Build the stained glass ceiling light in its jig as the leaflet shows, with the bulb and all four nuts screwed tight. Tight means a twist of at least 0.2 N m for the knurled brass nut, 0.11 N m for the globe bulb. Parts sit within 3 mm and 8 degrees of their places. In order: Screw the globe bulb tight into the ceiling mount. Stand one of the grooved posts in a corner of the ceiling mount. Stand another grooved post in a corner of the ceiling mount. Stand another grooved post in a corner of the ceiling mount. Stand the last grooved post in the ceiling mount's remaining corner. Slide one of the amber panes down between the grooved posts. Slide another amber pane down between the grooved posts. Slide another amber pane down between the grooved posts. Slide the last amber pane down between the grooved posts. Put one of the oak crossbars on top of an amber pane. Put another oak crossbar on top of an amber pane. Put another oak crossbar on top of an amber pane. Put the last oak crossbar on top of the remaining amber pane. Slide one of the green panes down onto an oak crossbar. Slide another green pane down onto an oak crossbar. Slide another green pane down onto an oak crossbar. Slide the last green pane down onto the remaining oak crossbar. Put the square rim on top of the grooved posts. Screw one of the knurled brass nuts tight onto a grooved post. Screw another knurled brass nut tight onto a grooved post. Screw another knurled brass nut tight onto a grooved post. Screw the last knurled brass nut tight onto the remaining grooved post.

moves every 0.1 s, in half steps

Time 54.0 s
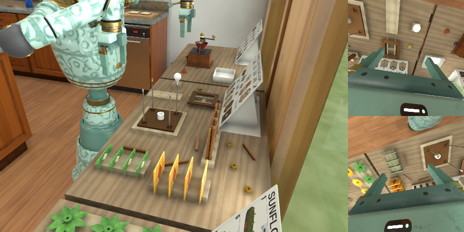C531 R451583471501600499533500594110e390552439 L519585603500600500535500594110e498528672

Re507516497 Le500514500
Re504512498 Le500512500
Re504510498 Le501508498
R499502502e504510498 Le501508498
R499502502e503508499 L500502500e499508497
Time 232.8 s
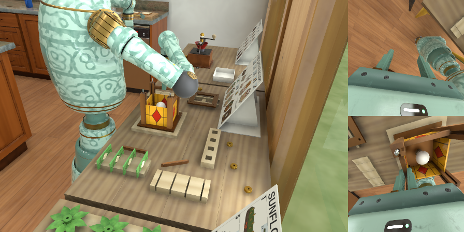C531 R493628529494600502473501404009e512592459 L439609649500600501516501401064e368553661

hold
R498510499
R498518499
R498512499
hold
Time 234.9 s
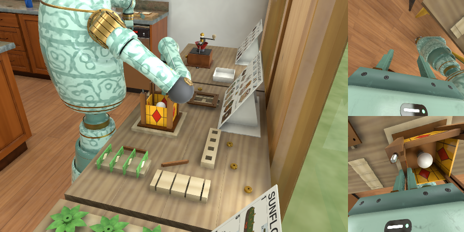C531 R493635529493600503473501404009e508597458 L439609649500600501516501401064e368553661

hold
hold
hold
R501506498498500496519
hold
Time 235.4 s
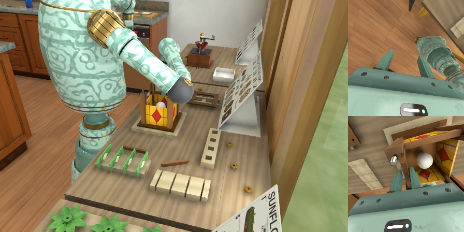C531 R493636529493600502473500404028e508597458 L439609649500600501516501401064e368553661

hold
hold
R498498499501500498500
hold
hold
hold
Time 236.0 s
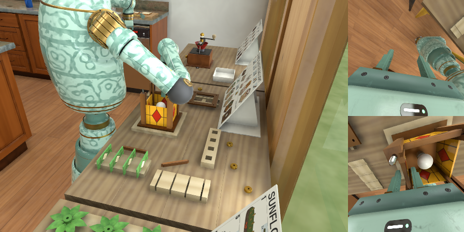C531 R493636529494600503473501404028e508597458 L439609649500600501516501401064e368553661

R500486500
R500466500e516482506
R500440500
R499418502
R500408500
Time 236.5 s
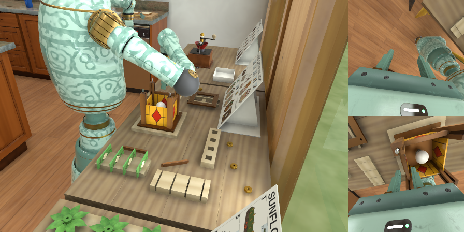C531 R493624529494600503473501404028e514588460 L439609649500600501516501401064e368553661

R500410500
R500432500e524444511
R497458501
R497480501
R500494500
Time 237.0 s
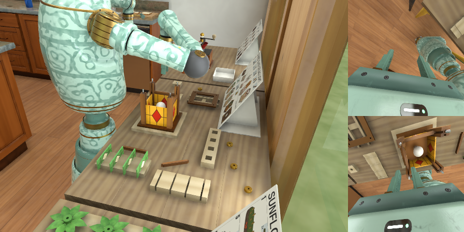C531 R493609529495600503473501404028e520575463 L439609649500600501516501401064e368553661

hold
hold
hold
B499501494
B496502483
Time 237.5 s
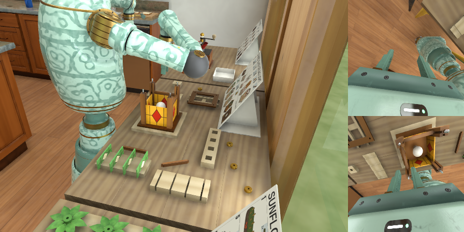C531 R493609528494600502471501404028e520574462 L440609649500600501514501401064e369553661

B493504471
B491506460
B490507450
B488509440
B486510434
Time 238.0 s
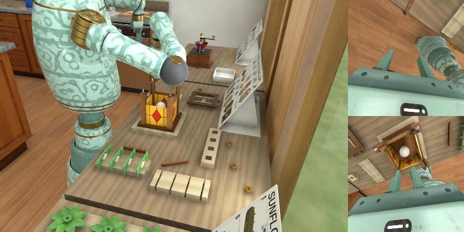C531 R485609514495600503454501411028e501574446 L456609643500600501496501400064e385553668

B485510428
B484511425
B484511425
B485511426
B485511429
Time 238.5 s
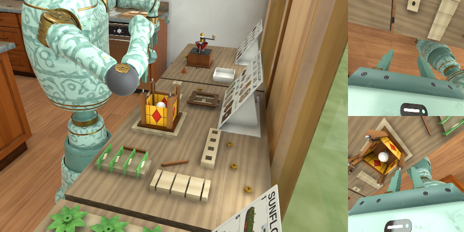C531 R467609497496600505431501428028e464575427 L476609628500600501468501405064e416553672

B486509435
B488508442
B490507451
B492506462
B494504473
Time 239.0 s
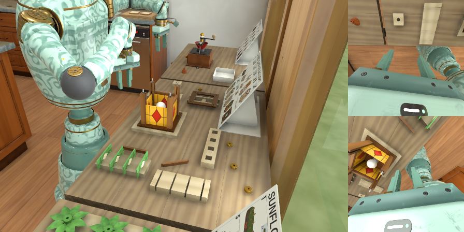C531 R454609488497600506418501442028e435575420 L487609616500600501450501413064e438553670

B496502484
hold
hold
hold
hold
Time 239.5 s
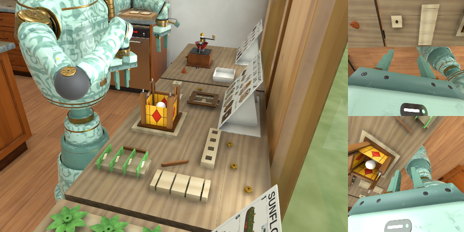C531 R452609488497600506417501444028e431575419 L488609615500600500449501414064e441553669

hold
R503512492500492500500
R507530483499482497500
R515560467499472497500
R524586453499466497500
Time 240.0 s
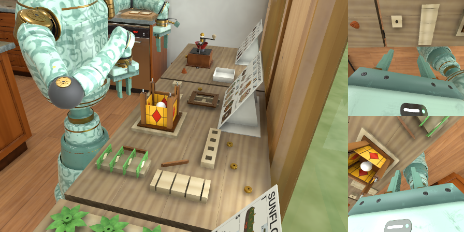C531 R455618483497600505428501431028e426582418 L488609615500600500449501414064e441553669

R529604442498464496500e425598512
R530614438496462495500e418604525
R528616440496462495500e421596536
R527614441496462495500
R523600448496466495500
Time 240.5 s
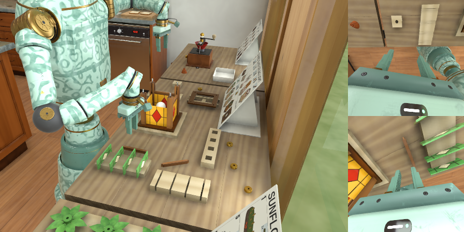C531 R463649466498600502456501410028e406607426 L488609615501600500449501414064e441553669

R519580457496470495500
R513554473496478495500
R506532487498486496500
R502512497
hold
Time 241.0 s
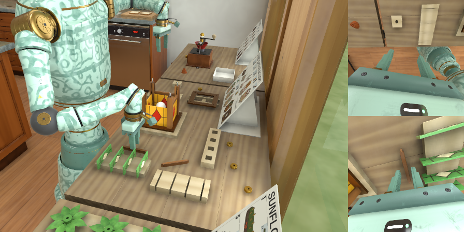C531 R465659461500600500470500405028e400613431 L488609615500600500449501414064e441553669

R500500500
R500500500
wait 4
R500512500
R500524500
R500528500
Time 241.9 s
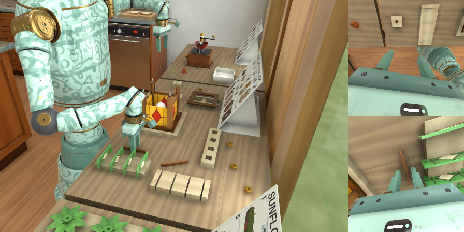C531 R466663461500600500469500405028e400614432 L488609615500600500449501414064e441553669

R500524500e493512514
R500514500
hold
hold
R497500501500500500472
hold
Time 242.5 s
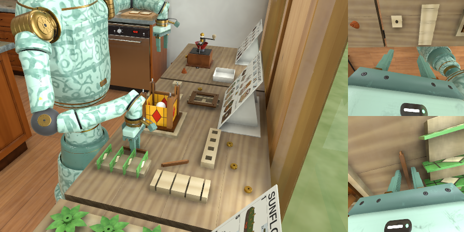C531 R466666461500600500469500405022e399615434 L488609615500600500449501414064e441553669

R500498500
hold
hold
hold
R500484500
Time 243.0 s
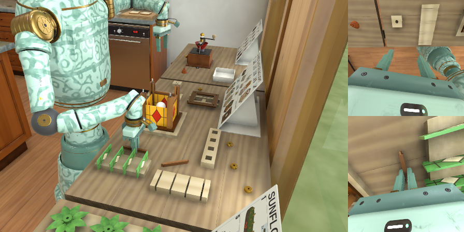C531 R466665461500600500469500405009e399615434 L488609615500600500449501414064e441553669

R500462500
R500430500
R501402503
R505384511
R511376519
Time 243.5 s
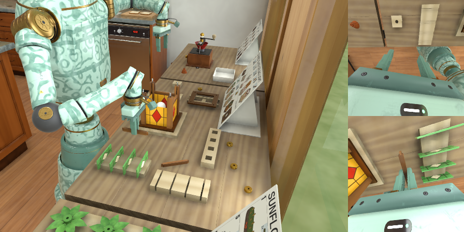C531 R467641463501600500470500405009e406606425 L488609615500600500449501414064e441553669

R517378536
R526384551
R534400571502498501500
R542418588
R549446600502498501500
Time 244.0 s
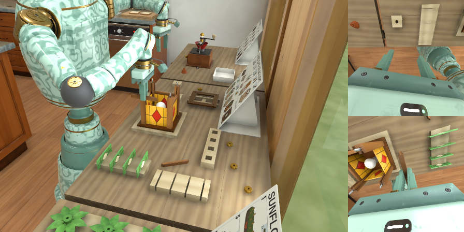C531 R476615481500600500471500404009e432583424 L488609615500600501449501414064e441553669

R551468607502498501500
R546488593e568476572
R534502571501498498500e543488558
R520512542
R508516517501498498500
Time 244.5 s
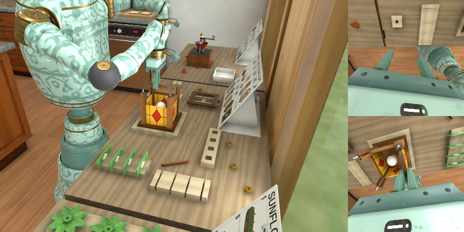C531 R485614500499600500473500404009e448578441 L488609615500600500449501414064e441552669

hold
R500502500
hold
hold
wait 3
R501506503
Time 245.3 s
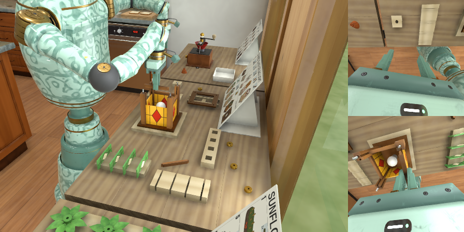C531 R485615500500600500473500404009e448579441 L488609615500600500449501414064e441552669

R502512504
R501516503
R500520500
R498522499
R498520499
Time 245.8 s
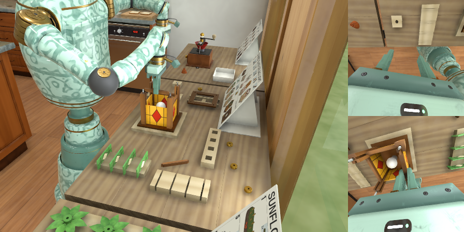C531 R485620501500600500473500404009e447583442 L488609615500600500449501414064e441552669

R500514500
R500512500
R498510499
R498510499
R500508500
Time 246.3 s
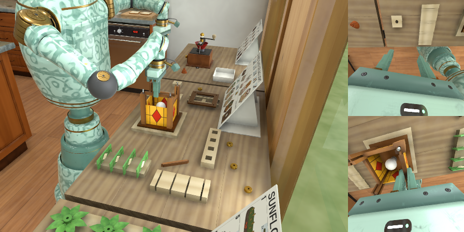C531 R485624501500600500473500404009e445586443 L488609615500600500449501414064e441552669

hold
hold
R498498499
R498502499
R498516499
R500534500
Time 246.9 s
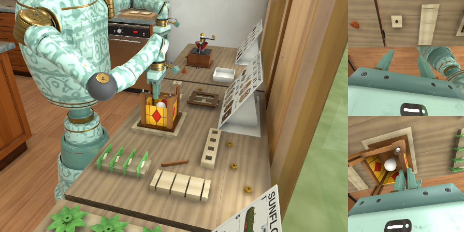C531 R485627501500600500473500404009e445588443 L488609615500600500449501414064e441552669

R500546500e481544511
R500550500499500497500
R500538500
R500522500
hold
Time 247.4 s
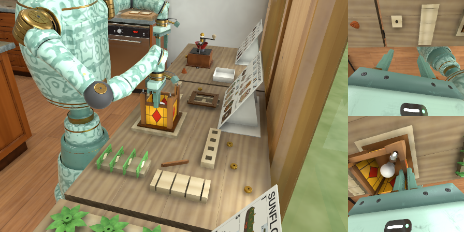C531 R485636501500600500473500404009e440597446 L488609615501600500449501414064e441553669

hold
hold
R498502499500500500519
hold
hold
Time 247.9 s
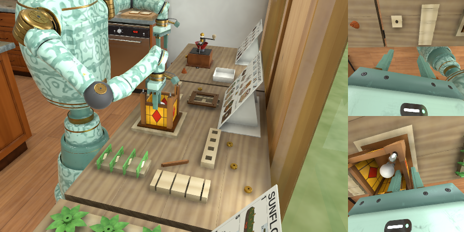C531 R485636501500600500473500404028e440597446 L488609615500600500449501414064e441553669

hold
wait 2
R500482500
R500460500
R500430500
R500404500500504500500
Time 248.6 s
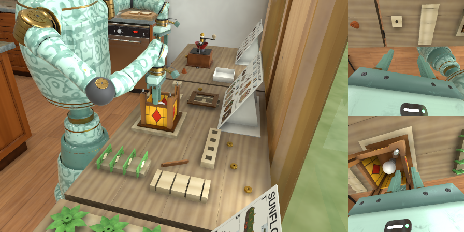C531 R485628501501600500473500404028e444590444 L488609615500600500449501414064e441553669

R499402497500516500500e531418480
R503416488502532501500e521426480
R511440466502560501500e507436468
R519466443499584502500e492450458
R525496427501594503500
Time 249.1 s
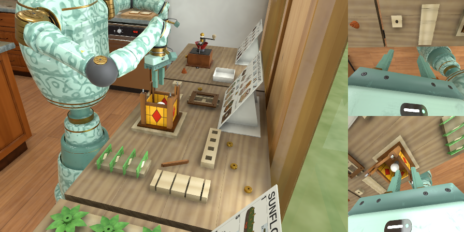C531 R488609494501600500434500425028e447571436 L488609615500600500449501414064e441553669

R526518419502596501500
R527536412500598500500
R530548409500598500500
R531558407499598502500e467524473
R531568407497598501500
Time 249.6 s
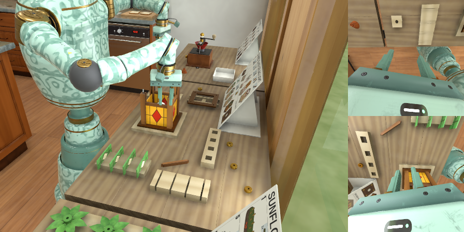C531 R496620470500600501400500509028e439572425 L488609615501600500449501414064e441553669

R530578409498598499500
R527586412498596499500
R526594419498594499500
R525598427498590499500
R518592447499576497500
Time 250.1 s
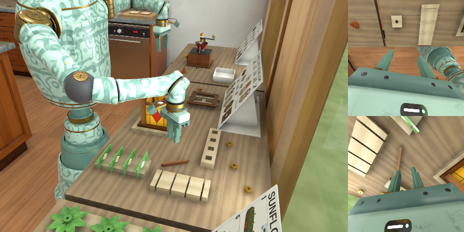C531 R503645446499600500447499585028e435581426 L488609615501600500449501414064e441553669

R511580466499558497500
R504560483498538499500
R501540496498520499500
R502520501499508497500
hold
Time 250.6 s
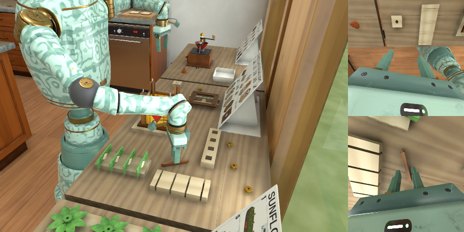C531 R505659441500600500478500598028e435587430 L488609615500600500449501414064e441553669

hold
hold
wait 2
R499512502
R499524502
R499528502499498502500
